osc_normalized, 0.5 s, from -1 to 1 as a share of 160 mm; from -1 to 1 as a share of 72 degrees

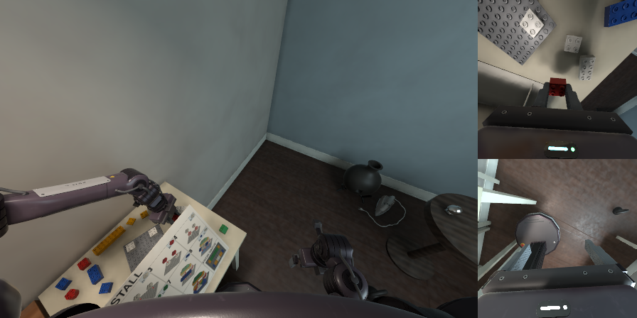R 242 -250 116, 0 0 -100, 0 -100 0, 110. L 427 276 85, -4 -20 -98, 98 -19 0, 30. Base. Camera 133 0 804, 66 -1 -75, -2 -100 0

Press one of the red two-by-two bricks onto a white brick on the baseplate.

[0.000, 0.000, 0.000, 0.000, 0.000, 0.000, -1.00, -0.172, 0.543, -0.006, -0.002, 0.001, 0.511, 0.63, 0.000, 0.000, 0.000]
